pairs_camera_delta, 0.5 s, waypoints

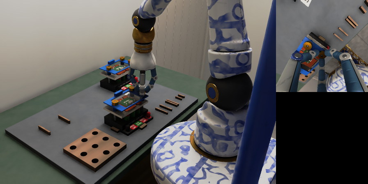R 15 -6 1057, -1 88 48, 85 26 -45, 18, tips 0 -17 145, 14 8 146, -15 8 146. Base. Camera 630, 2 -88 -48

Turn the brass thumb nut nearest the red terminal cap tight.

position x=+0 y=+0 z=+0 rotation rx=+0.2 ry=-11.7 rz=-6.4 grip=+4 thumb thumb_x=+0 thumb_y=-3 thumb_z=+0 index index_x=+2 index_y=+1 index_z=+0 middle middle_x=-1 middle_y=+1 middle_z=+0 | base forward=+0 left=+0 turn_left=+0.0
